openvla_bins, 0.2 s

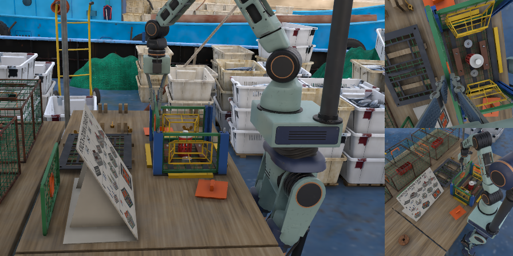R -136 -88 1803, -4 95 30, 99 0 13, 9. Base. Camera 681, 4 -95 -31

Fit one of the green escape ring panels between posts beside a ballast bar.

128 147 134 128 128 128 0 128 128 128
